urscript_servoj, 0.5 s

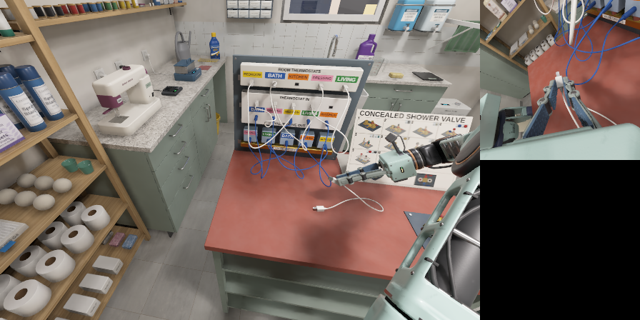R joints 38 53 6 69 40 95 -111, 539 -117 148, -2 84 -55, 93 -19 -32, 16. Torso joints 371. Base. Camera 4 149 637, 76 13 -64, 17 -99 0
servoj([0.6563, 0.9221, 0.1005, 1.2077, 0.6970, 1.6648, -1.9380])
rq_move(226)
set_torso([0.371])
set_base([0.000, 0.000, 0.0000])

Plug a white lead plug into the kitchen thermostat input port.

servoj([0.7316, 1.0204, 0.1398, 1.0965, 1.0546, 1.7519, -1.2961])
rq_move(255)
